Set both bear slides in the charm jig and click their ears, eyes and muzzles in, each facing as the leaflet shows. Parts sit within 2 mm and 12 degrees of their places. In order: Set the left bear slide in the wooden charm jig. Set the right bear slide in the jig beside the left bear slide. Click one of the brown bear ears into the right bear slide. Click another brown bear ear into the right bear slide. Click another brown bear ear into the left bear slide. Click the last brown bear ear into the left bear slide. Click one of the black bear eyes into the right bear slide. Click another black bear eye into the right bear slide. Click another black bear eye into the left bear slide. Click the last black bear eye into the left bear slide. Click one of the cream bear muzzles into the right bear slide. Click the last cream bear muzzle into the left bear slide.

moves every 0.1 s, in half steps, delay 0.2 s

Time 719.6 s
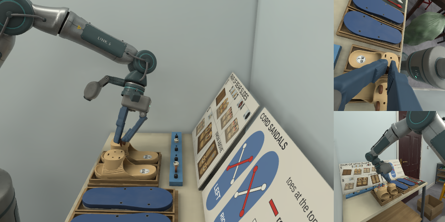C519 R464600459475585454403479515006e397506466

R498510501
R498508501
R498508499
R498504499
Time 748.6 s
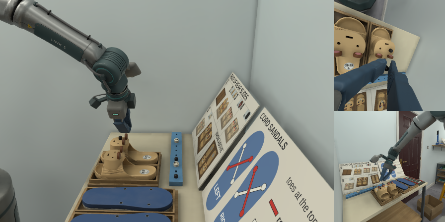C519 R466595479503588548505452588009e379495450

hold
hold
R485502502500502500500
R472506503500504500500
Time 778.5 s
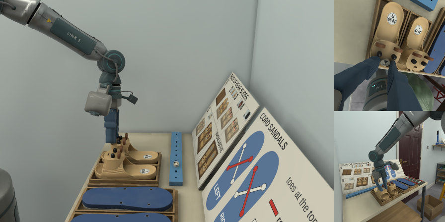C519 R455606477499597477495477403024e378496464

R499472498
R507458498
R520454495500500500503
R555466488
R590486483
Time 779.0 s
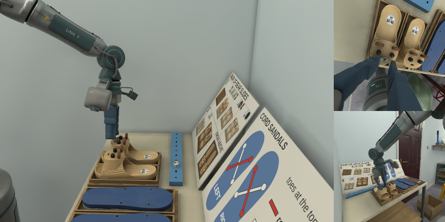C519 R455601477499597477495477403025e376495463

R616512478
R625528476
R623538476
R616544478501498498500
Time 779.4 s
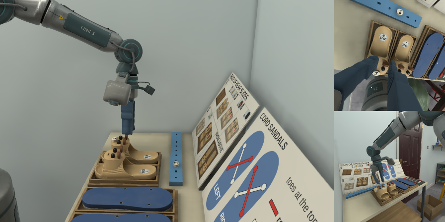C519 R475599474498597477495477403028e394503464

R603550480
R588552483
R561544488
R535532495
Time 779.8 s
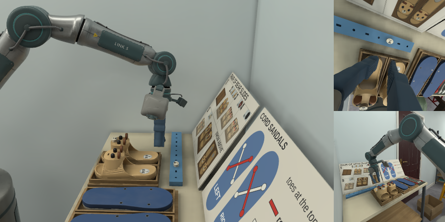C519 R499609469497597478496477403028e413519465

R513514499
hold
hold
hold
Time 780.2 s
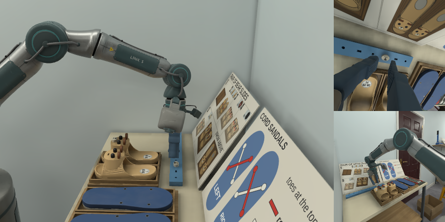C519 R506615468498597477496477403028e417523465

R507504498
R516512494
R519522491
R517526492
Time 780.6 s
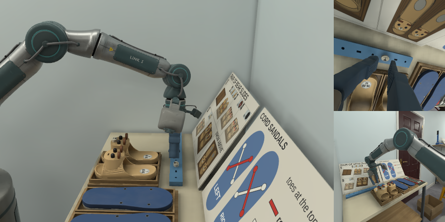C519 R507616468499597477496477403028e419525465

R509524496501500498500
R502520501
R496514501
R496508501
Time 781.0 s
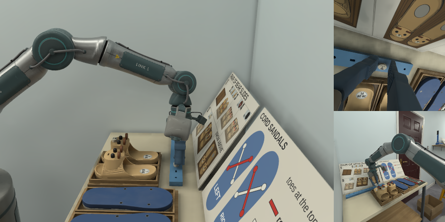C519 R510621466499597478496478403028e422528465

R498504501
hold
R498500499498500499491
R498500499
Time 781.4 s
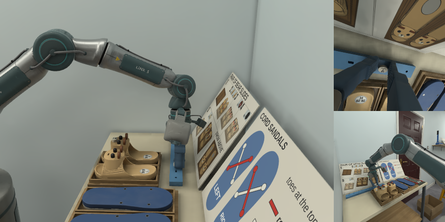C519 R510623467499598478496478403027e422529465

hold
hold
hold
R498500499500500500495
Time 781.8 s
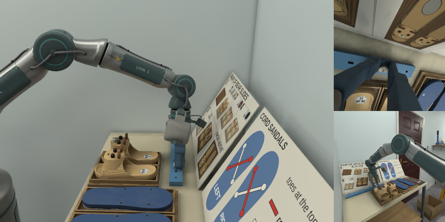C519 R510623467499597477496477403022e422529465

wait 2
R496494501
R496488501
R498484499
R498478499
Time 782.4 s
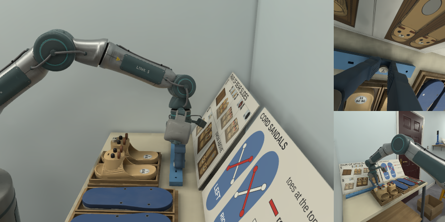C519 R510623467499597477496477403022e422529465

R498466499
R494450500500504500500
R485430500500518500500
R477414500500538500500
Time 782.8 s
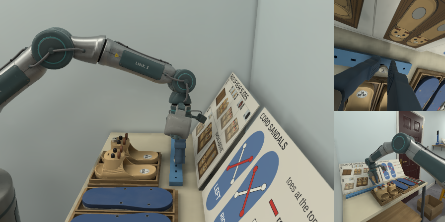C519 R510616466499597477495477403022e420526464

R464416496500562500500
R454432496499580502500
R448450494501588504500
R447462496501590504500
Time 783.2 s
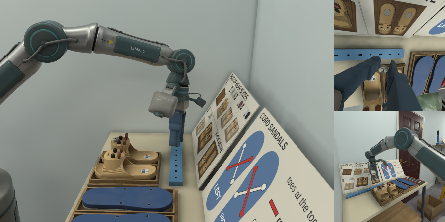C519 R504600466491597479457478413022e416522463

R448474494501590502500
R447480496501592502500
R445484495501592502500
R448486494501590502500
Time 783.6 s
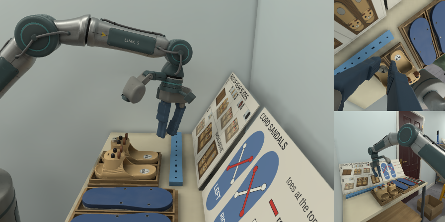C519 R493595465481598490412478457022e412517459

R448490494501590502500
R448492494499590502500
R447492496499590502500
R447492496502590501500
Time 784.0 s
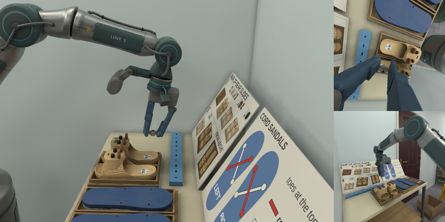C519 R483593463478598504404478519022e404509454

R447494496502590501500
R448496494500590500500
R449496496499590502500
R450498494500590500500
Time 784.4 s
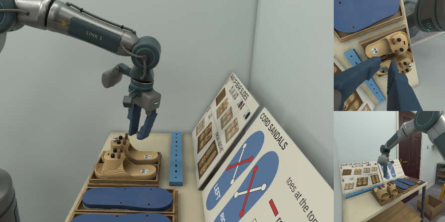C519 R472593462486598517436478574022e391501451

R452502495500584500500
R455506496500574500500
R468510497500554500500
R480512497500532500500
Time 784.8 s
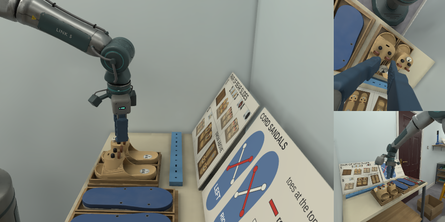C519 R463594461498598522490478597022e377494450

R490508497500514500500
hold
R498496501
hold
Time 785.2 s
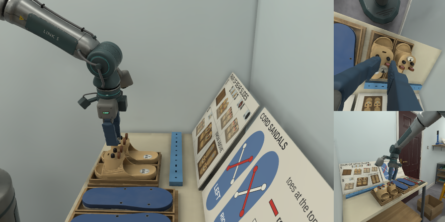C519 R461596460501597522504478597022e373493449

hold
hold
R485502502
R473508501
R462514502500502500500
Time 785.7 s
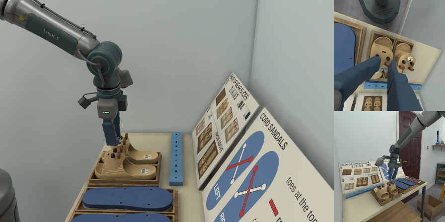C519 R461596460501597522504478597022e373493449

R460520502
R472526503
R487528501
R496524501
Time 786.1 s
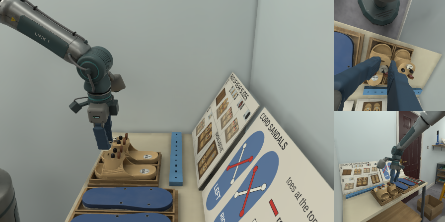C519 R453600461501597522505478597022e369492450

R498516499
R496510501
R498508499
R498508501
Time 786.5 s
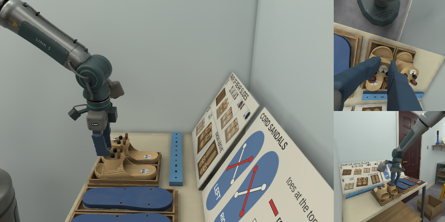C519 R453605461501597522505478597022e371492450

R498506499
hold
hold
hold
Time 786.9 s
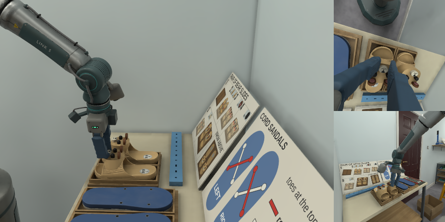C519 R453606461501597523505477597022e372493449

R498498499500500500514
hold
hold
R498506501500500500492
hold
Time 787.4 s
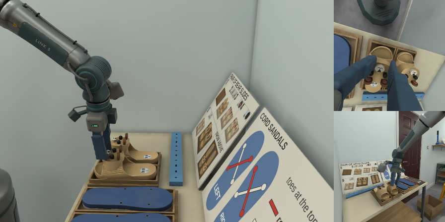C519 R453605461502597522505478597033e371492450

hold
hold
hold
hold
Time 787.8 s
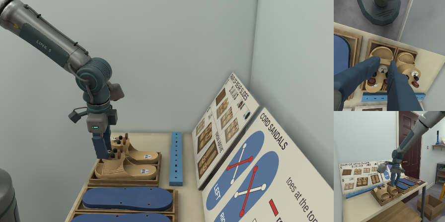C519 R453606461501597522505478597024e372493450

R498488501
R498476501
R496460501
R496448501500500500540
R491424502500500500540
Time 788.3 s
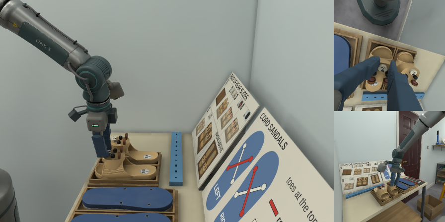C519 R453603461501597522505477597024e369492450

R487406503500500500540
R481400501500500500536
R481410501
R487434501
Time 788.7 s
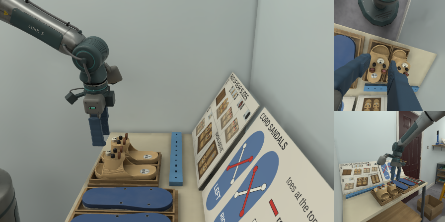C519 R451587461502597522505478597064e360490450

R491458502
R496480501
hold
hold
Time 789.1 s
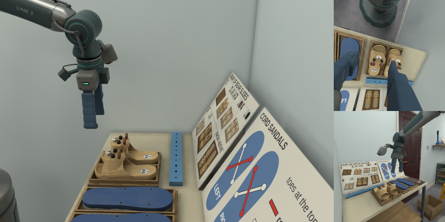C519 R449575461502598522505478597070e356489450

hold
hold
hold
hold
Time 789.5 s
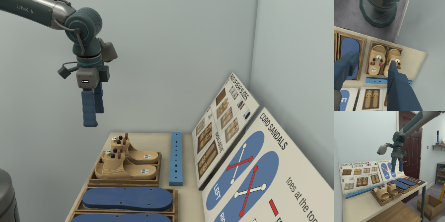C519 R449575461501597522505478597070e356489450

hold
hold
hold
hold
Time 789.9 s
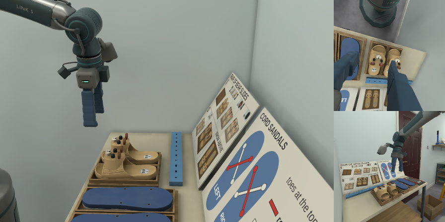C519 R449575461501597522505478597070e356489450

hold
hold
hold
hold
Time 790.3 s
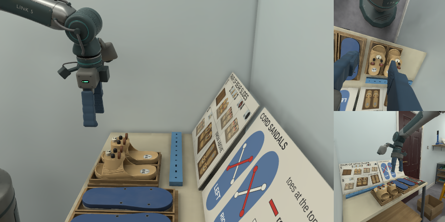C519 R449575461501597522505478597070e356489450

done
